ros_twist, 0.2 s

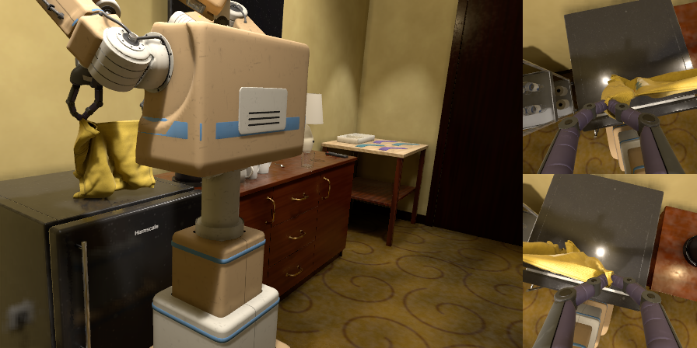R 411 -107 1107, 41 9 -91, 21 -98 0, 0, tips 0 -8 144, 0 7 144. L 402 127 1118, 41 -7 -91, -16 -99 0, 0, tips 0 4 145, 0 -10 147. Base. Camera -647 776 1232, 55 -81 -22, -82 -57 5

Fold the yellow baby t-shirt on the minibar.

right_twist: {linear: {x: -0.055, y: 0.001, z: 0.076}, angular: {x: -0.01, y: 0.12, z: -0.07}}
right_gripper: {position: 0.000}
right_thumb: {thumb_x: 0.000, thumb_y: 0.000, thumb_z: 0.000}
right_index: {index_x: 0.000, index_y: 0.000, index_z: 0.000}
left_twist: {linear: {x: -0.043, y: -0.005, z: 0.089}, angular: {x: 0.03, y: 0.12, z: 0.03}}
left_gripper: {position: 0.000}
left_thumb: {thumb_x: 0.000, thumb_y: 0.000, thumb_z: 0.000}
left_index: {index_x: 0.000, index_y: 0.000, index_z: 0.000}
cmd_vel: {linear: {x: 0.000, y: 0.000}, angular: {z: 0.00}}
